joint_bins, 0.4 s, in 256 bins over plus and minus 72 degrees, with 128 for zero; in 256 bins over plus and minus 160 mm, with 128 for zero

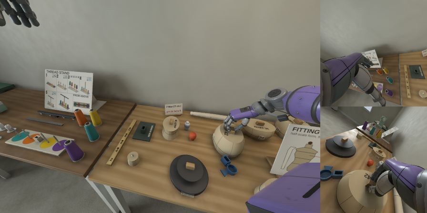R joints -30 95 34 68 144 -60 -88, 422 -534 121, 1 1 -100, 66 75 1, 12, tips 15 34 124, 23 61 125, 6 61 125, -10 40 63. L joints 140 23 -52 75 65 -115 41, 554 122 564, 0 0 -100, -100 0 0, 96, tips 15 12 123, 21 -106 124, 4 -106 125, -13 -107 122. Torso joints 395. Base. Camera 180 -34 552, 76 -31 -57, -38 -93 0

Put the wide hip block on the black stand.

144 122 135 134 109 114 142 0 128 128 128 128 127 127 128 127 127 128 128 125 128 128 128 128 128 128 128 255 128 128 128 128 128 128 128 128 128 128 128 128 128 128 128 128
